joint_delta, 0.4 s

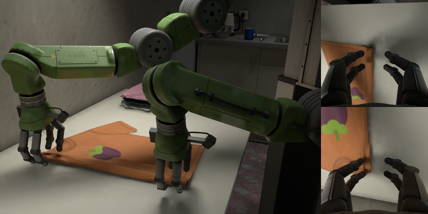R joints 3 34 13 45 132 120 88, 605 -251 39, -10 -11 -99, 66 74 -15, 47, tips 18 -32 146, 18 31 146, -18 31 146, -18 -32 146. L joints -26 -13 30 91 140 146 22, 340 -13 43, -22 -23 -95, 64 70 -31, 47, tips 18 31 147, 18 -32 146, -18 -31 147, -18 31 146. Torso joints 734. Base. Camera 631 533 426, -39 -86 -33, -91 41 2

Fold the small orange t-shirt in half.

R506472532532497533473501t500500500i500500500m500500500r500500500 L468478541514422532494499t500500500i500500500m500499500r500501500 B500500500
